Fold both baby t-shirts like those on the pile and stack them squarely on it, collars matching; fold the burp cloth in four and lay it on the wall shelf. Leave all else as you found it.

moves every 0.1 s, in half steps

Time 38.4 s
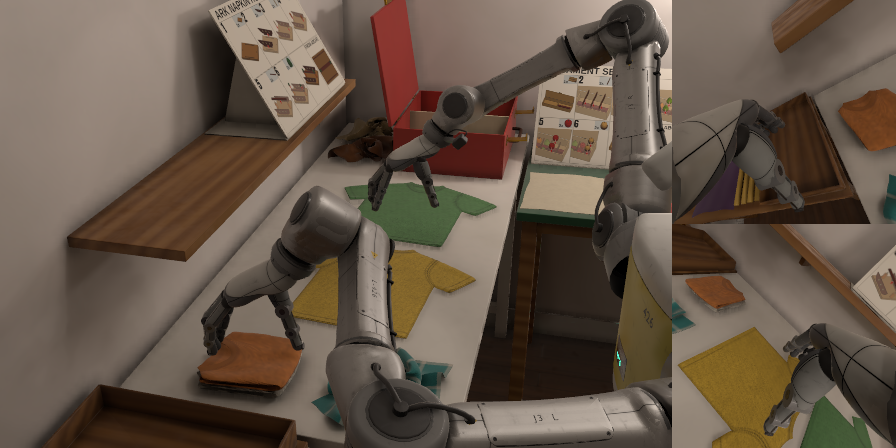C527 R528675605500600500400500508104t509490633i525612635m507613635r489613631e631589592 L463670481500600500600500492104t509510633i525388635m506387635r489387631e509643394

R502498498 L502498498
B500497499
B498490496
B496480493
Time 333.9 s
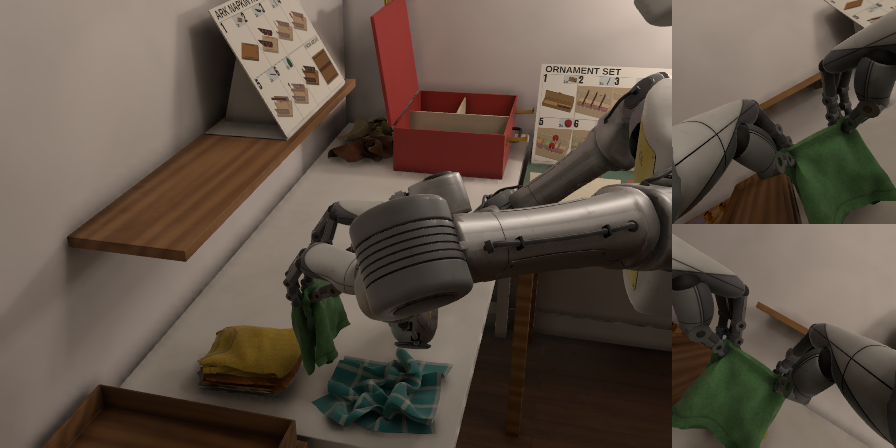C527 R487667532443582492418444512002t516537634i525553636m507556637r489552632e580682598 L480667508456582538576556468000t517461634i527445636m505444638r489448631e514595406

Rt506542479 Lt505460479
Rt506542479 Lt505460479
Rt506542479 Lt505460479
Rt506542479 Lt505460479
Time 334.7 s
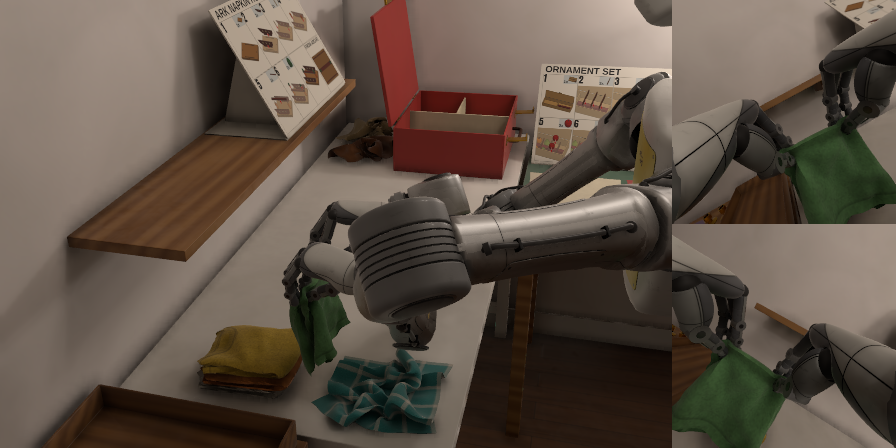C527 R486666533440580492420441512002t516537634i525553636m507556637r489552632e580683599 L479667509453579539575559469000t517461634i527445636m505444638r489448631e514596407

R477502519503502523500t506542479 L477502517507498521500t505460479
R473504522504502529500t506542479 L471502518510498526500t505460479
R471504522504500531500t506542479 L469502520512498528500t505460480e483544532
R469504522504500531500t506542479 L469504518512498528500t505460480e483538534
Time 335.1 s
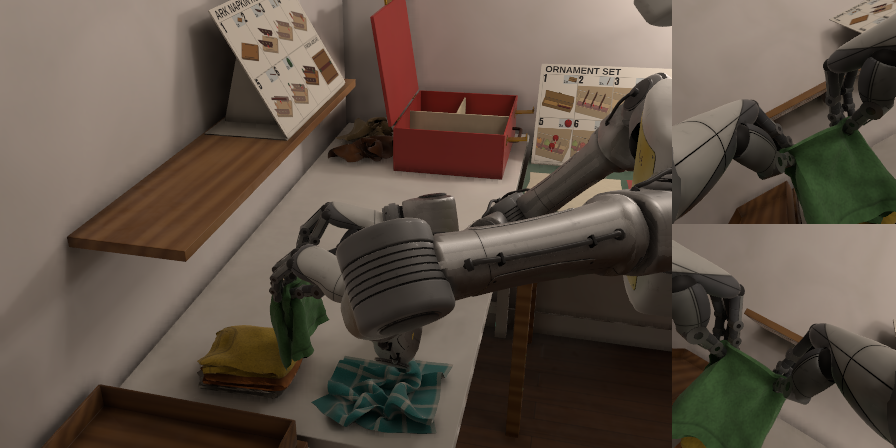C527 R479667538426567494433427511002t516537634i526554636m507556638r489552632e585685600 L472667513439567543563573475000t517460634i527445636m505444638r489448631e511604411

R469504520504500531500t506542479 L471504520510498528500t505461479
R469504520504500531500t506542479e514510498 L469504518510498528500t505461479
R467504517506500531500t506542479 L469504518510500528500t505461479
R467504517506500531500t506542479 L467504516512500528500t505461479
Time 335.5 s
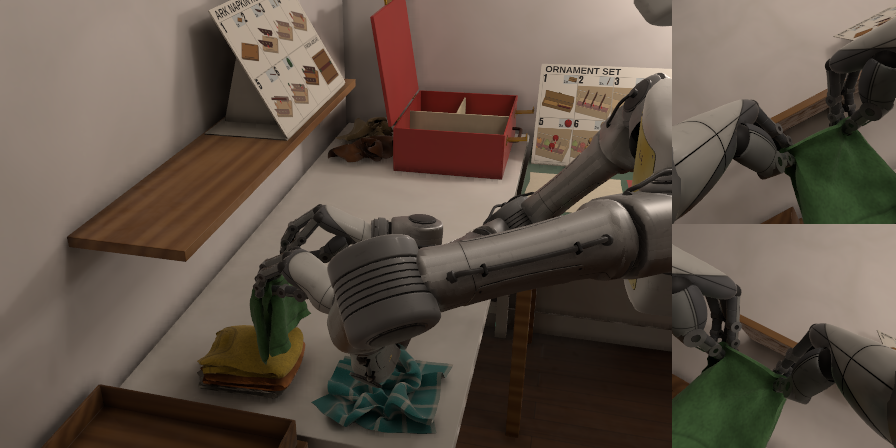C527 R471667541414550497450414508001t516538634i526554636m507556638r489552632e588688600 L464668516428551547548586481000t517460634i527445636m505443638r489448631e508612418

R469504516504498529500t506542479 L467504516512500528500t505461479
R471504516504498527500t506541479 L472504514510500526500t505461479e493538531
R478504513503500521500t506541479 L478502511507500519500t505461479e493526531
R487502508502500514500t506541479 L487500508506500513500t505461479
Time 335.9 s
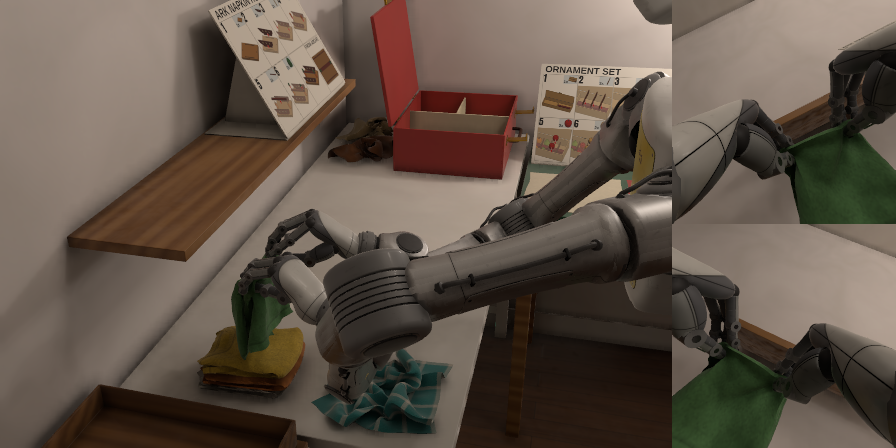C527 R465668544407536498464407506001t516538634i526554636m507557638r489552632e588688598 L458668519421535550534593487000t517460633i527444636m505443638r489448631e507619424

R495498503t506541479 Lt505461479
Rt506541479 Lt505461479
Rt506541479 Lt505461479
Rt506541479 Lt505461479
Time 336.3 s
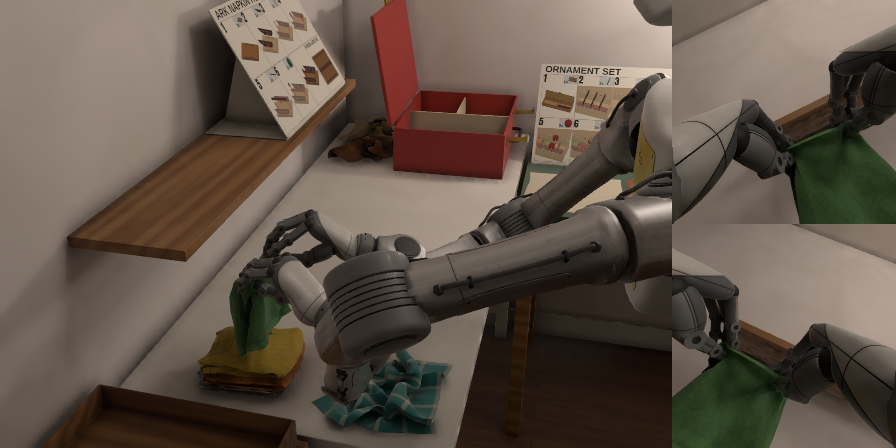C527 R464668544406534498466406506001t516538634i526554636m507557638r489552632e587688598 L458668519420534550532594488000t517460633i527444636m505443638r489448631e506621425

Rt506541479 Lt505461479
Rt506541479 Lt505461479
Rt506541479 Lt505461479
Rt506541479 L502498498t505461479
Rt506541479 Lt505461479
Rt506541479 Lt505461479
Rt506541479 Lt505461479
Rt506541479 Lt505461479
Rt506541479 L502496500t505461479
Rt506541479 Lt505461479
